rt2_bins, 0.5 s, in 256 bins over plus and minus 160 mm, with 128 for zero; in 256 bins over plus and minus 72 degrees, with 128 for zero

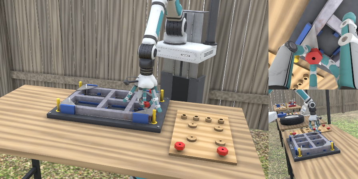R 582 139 83, 0 0 -100, -100 -7 0, 33, tips 0 -23 145, 97 -31 142, 14 20 145, -15 20 146, -95 -31 143. Base. Camera 1562 786 597, -76 -55 -35, -59 80 2

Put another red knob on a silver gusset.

0 128 128 120 128 128 128 226 128 128 128 128 128 128 128 128 128 128 128 128 128 128 128 128 128 128
